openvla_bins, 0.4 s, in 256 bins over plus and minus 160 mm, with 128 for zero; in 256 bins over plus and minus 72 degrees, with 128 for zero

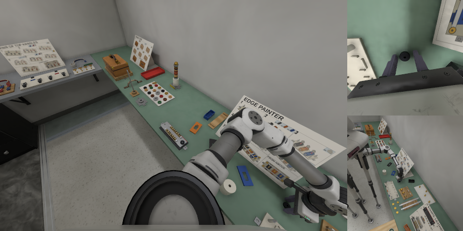R 523 412 530, 1 66 75, 63 -59 51, 42. Base. Head 0 49. Camera 685, 0 -66 -75

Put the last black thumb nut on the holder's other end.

128 128 128 128 128 128 1 128 128 128 128 128
